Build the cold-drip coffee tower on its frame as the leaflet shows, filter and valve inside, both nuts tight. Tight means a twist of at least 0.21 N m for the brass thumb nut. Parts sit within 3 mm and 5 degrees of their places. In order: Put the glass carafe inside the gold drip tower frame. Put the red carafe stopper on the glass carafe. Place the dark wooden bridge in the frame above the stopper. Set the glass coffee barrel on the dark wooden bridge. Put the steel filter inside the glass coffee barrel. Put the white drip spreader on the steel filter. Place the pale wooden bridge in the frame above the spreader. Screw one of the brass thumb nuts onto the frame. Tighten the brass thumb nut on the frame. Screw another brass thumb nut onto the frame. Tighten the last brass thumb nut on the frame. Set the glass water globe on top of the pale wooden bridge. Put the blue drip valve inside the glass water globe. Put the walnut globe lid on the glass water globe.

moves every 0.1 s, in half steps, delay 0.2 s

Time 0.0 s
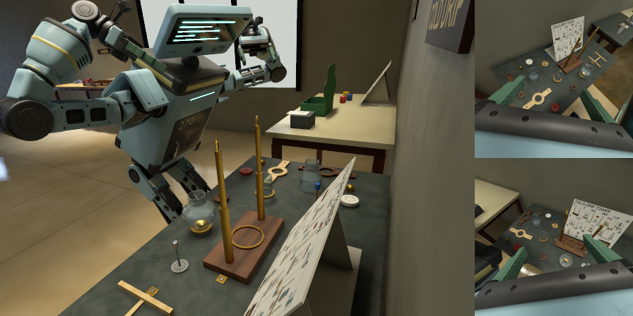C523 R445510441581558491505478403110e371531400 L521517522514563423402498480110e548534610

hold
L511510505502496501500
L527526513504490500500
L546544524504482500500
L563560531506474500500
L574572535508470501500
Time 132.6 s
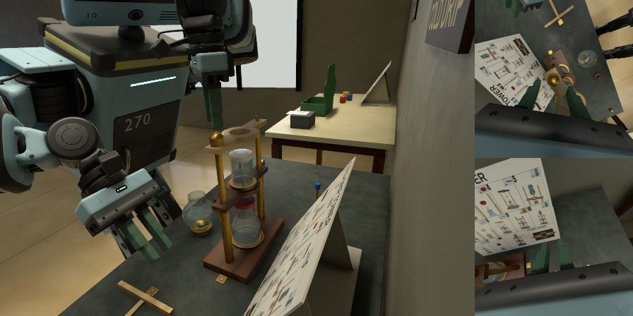C523 R465572328556576467449500414018e360525323 L486535376500600500472500596051e501499449

R501468498e497490512 L500468500e478458506
R500484500499500502500e498498514 L501486498501500503500e476466505
R499504502500500504500e502514512 L503504497
Re502518505 L503512499501500503500
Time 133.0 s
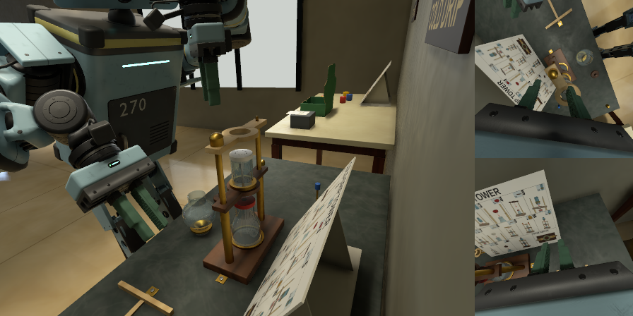C523 R465563328557575467449501414018e359522325 L486525376500600500472500596051e497488451

hold
R501492498
hold
L500498504500498500500
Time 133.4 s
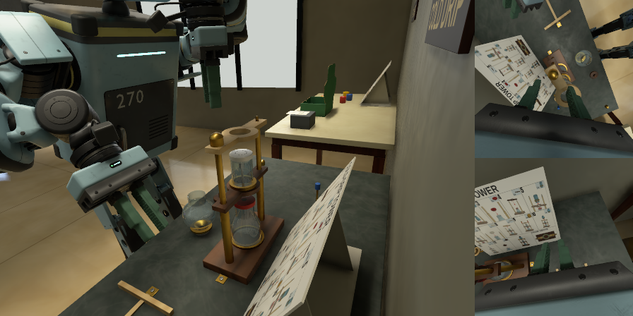C523 R465564329555577467449500414018e360524327 L486526376498600501472499596051e495487451

L502506520500490500500
L504514543500482500500
L504522569500474500500
L506528585500466500500
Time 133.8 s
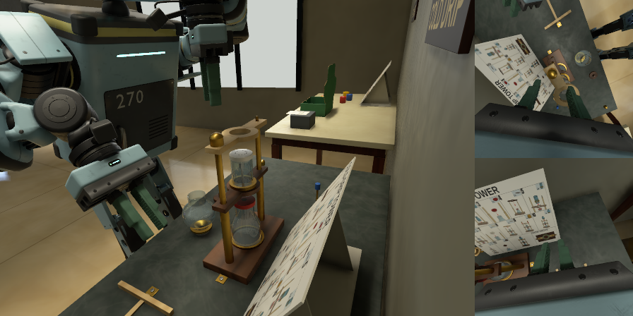C523 R465564328555577467449500414018e360524327 L486526378498600500469499595051e497487453

L506530589500462500500
L504530588500462500500
L507532583500464500500
L508534579500462500500
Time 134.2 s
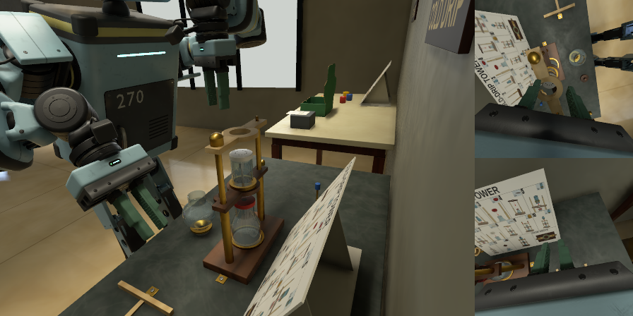C523 R465563329555577467449500414018e360524327 L488532394499600500448500585051e511490467

L510536576502462501500
L512536570502464501500
L514536566500464500500
L512538566500462500500
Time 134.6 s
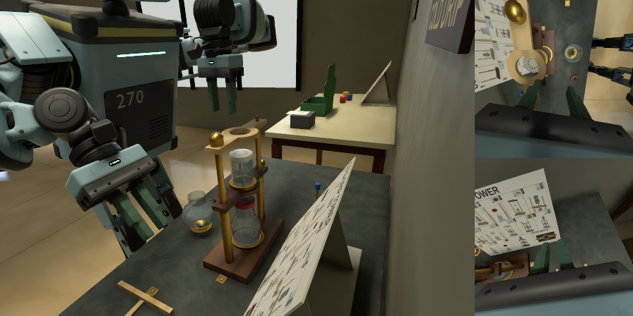C523 R465563329555577467449500414018e360524327 L489540412500600499426500567051e520494482

L514540564502462501500
L515538563502464501500
L514538560500464500500
L515540558500464500500
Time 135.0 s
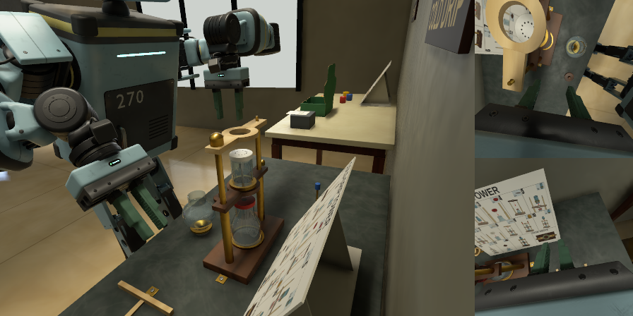C523 R465563329555577467449500414018e360524327 L492548427500600499410500544051e525498496

L516540556502464501500
L516540556500464500500
L517540557500462500500e502516564
L517540559500462500500e498514566
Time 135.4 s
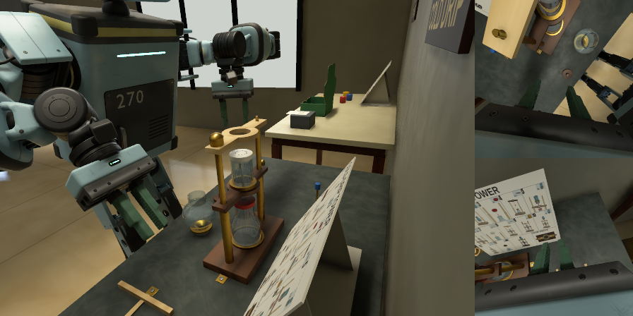C523 R465563329555577467449500414018e360524327 L495557439500600499402500517051e527503510

L517542559500464500500
L518542562500464500500
L517544563502464501500
L517542563502462501500
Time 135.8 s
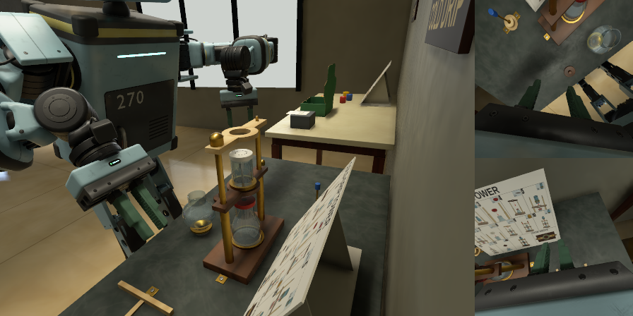C523 R465563329555577467449500414018e360524327 L499566452501600499401500489051e527507524

L517542563500462500500
L518544566500464500500
L517544568500464500500
L517546570500462500500
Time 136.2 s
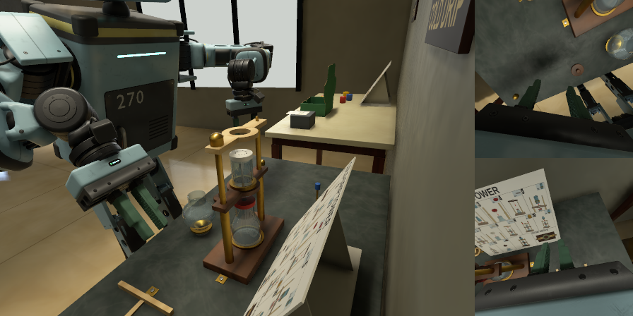C523 R465563328555577467449500414018e360524327 L503576466500600500408500461051e523512540

L517546570500464500500e463502569
L518546570500464500500
L518544570500462500500
L518546572500462500500
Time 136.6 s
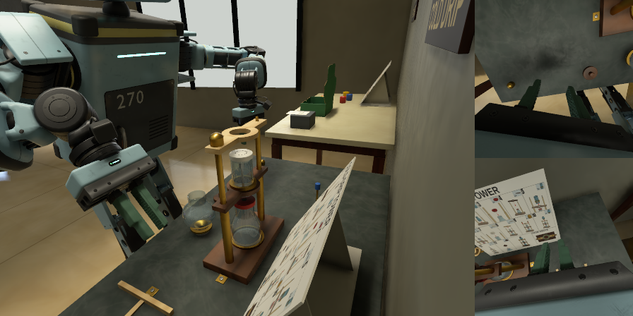C523 R465563329555577467449500414018e360524327 L506586481500600500422500437051e515515556

L519548575500464500500
L519548575500464500500
L519546575500464500500
L519546575500464500500
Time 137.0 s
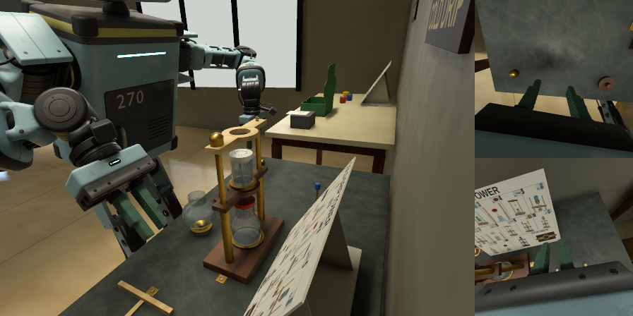C523 R465563329555577467449500414018e360524327 L510596497500600500443500418051e505515570

L519548575500462500500
L519548573500462500500
L519546573500464500500
L517542570500466500500
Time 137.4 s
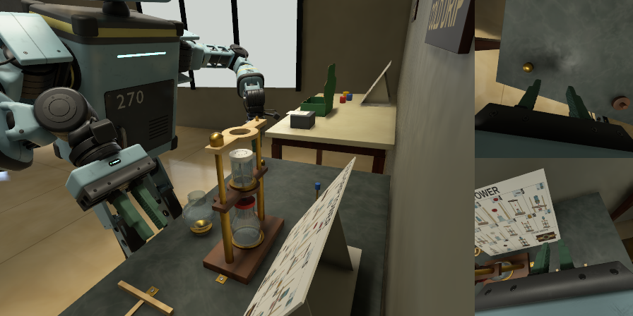C523 R465563329555577467449500414018e360524327 L514606514500600500468500405051e497513578

L512534555500474500500
L508524538500482500500
L506512518
hold
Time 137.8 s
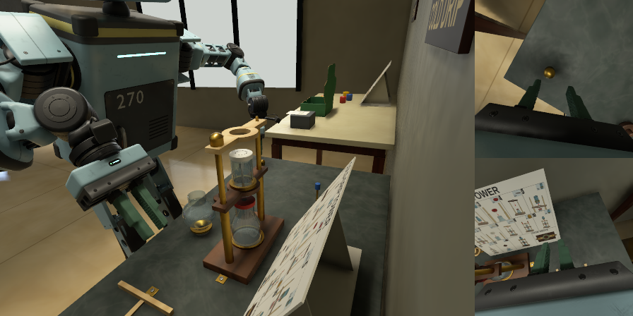C523 R465563329555577467449500414018e360524327 L518615528500600500492500400051e492512582

hold
hold
hold
L501516498
L502536496
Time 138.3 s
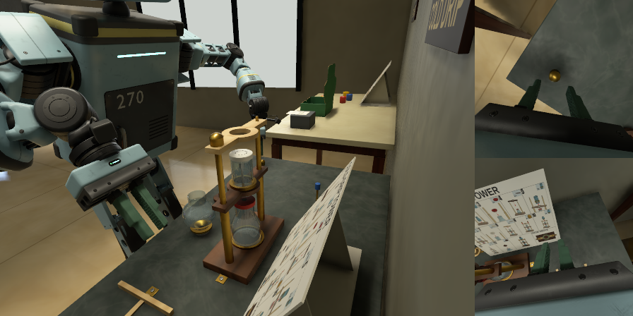C523 R465563329555577467449500414018e360524327 L519617531500600500495500400051e492511582

L503548499500498500500
L503550499
L502544501
L503534499
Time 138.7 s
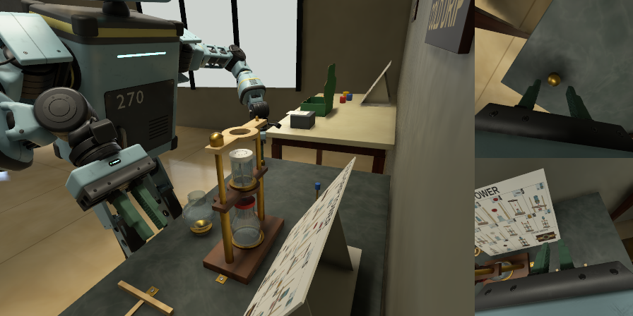C523 R465563329555577467449500414018e360524327 L519623530500600500496500400051e495514580

L501518498e514506486
L500506500e507498494
hold
L499500502502500501460
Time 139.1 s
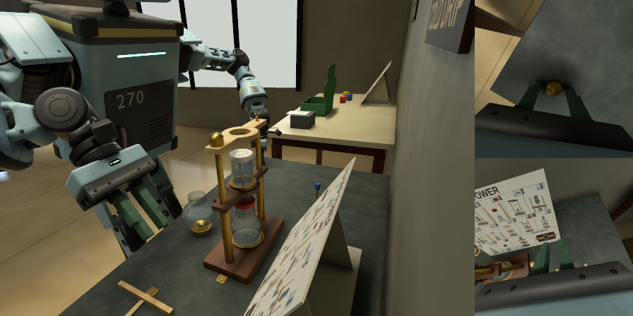C523 R465563329555577467449500414018e360524327 L519631530500600500496500400051e498518576

L500500500500500500460
L501500498500500500460
L500500500500500500465
hold
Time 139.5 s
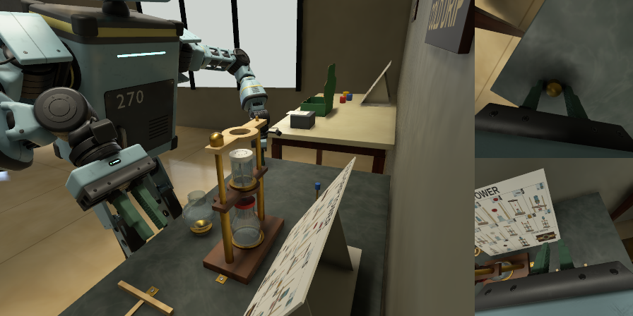C523 R465563329555577467449500414018e360524327 L519631530500600500496500400035e498518576

hold
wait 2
L500476500
L499452497
L495434481500502500500
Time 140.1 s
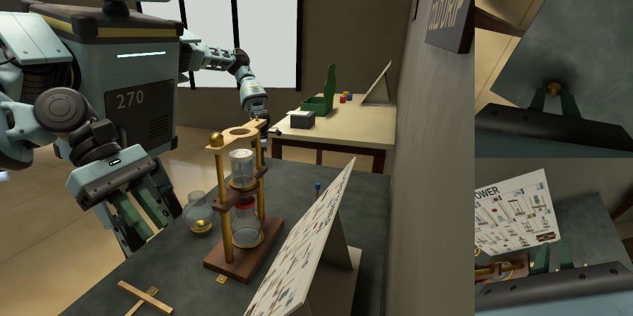C523 R465563329555577467449500414018e360524327 L519631530500600500496500400027e498518576

L491428459500504500500
L490428435500508500500
L486436418502508501500
L483440411502508501500
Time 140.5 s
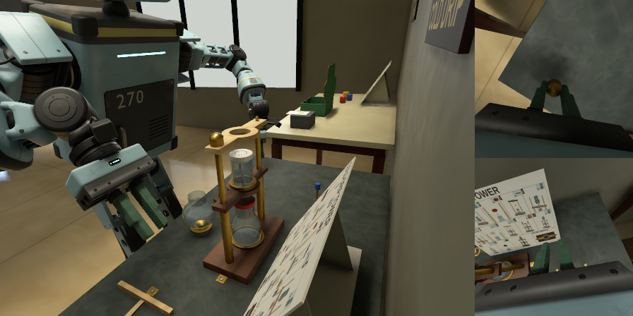C523 R465563329555577467449500414018e360524327 L518618526500600500495500400027e495513580

L483440411500508500500
L483438411500508500500
L483436411500508500500e549502449
L482436412499506502500e552496442
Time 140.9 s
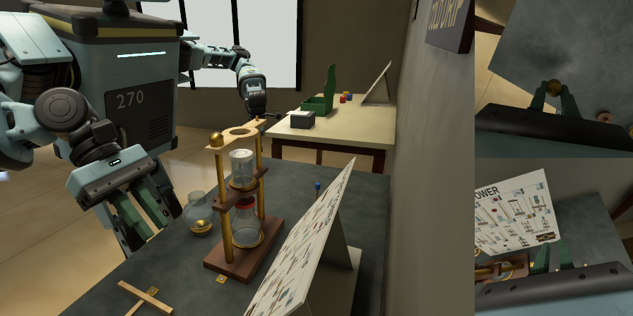C523 R465563329555577467449500414018e360524327 L515604507500600501488501401027e501515574

L484434413499504502500
L483432415
L481430414500502500500
L481432416500502500500
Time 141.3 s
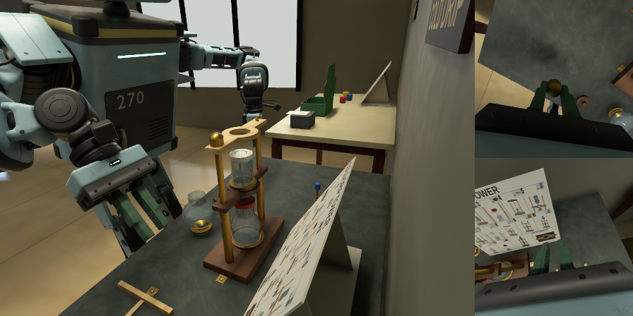C523 R465564329555577467449500414018e360524327 L512590488500600500484500401027e512515562

L483430417
L484430420e535472415
L481428421
L482428419
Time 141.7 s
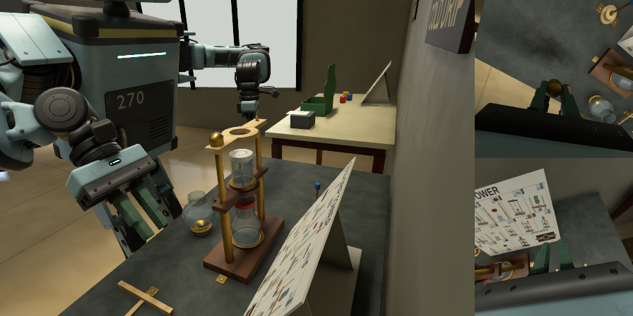C523 R465563329555577467449500414018e360524327 L508574469500600500483500402027e521512545

L484430418
L485430416500498500500
L487432417
L491436412
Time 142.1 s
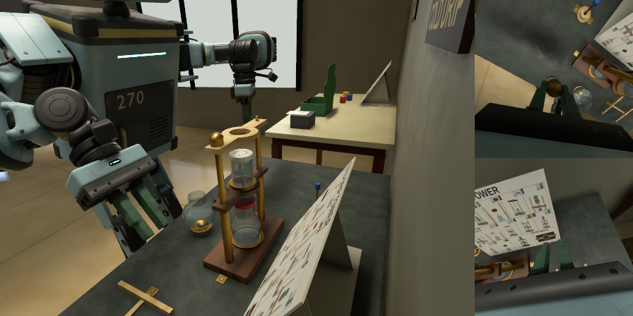C523 R465563329555577467449500414018e360524327 L504559452500600500483500401027e527505525

L495440407
L504454406500502500500e486466414
L512468410498504499500
L515480428
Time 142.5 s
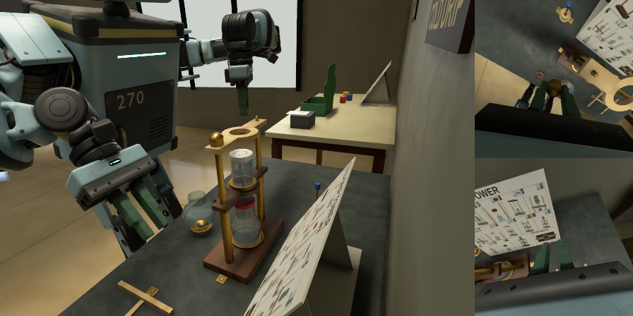C523 R465563329555577467449500414018e360524327 L502545432500600501484501401027e527498504

L512490451
L507496477
hold
L500500500
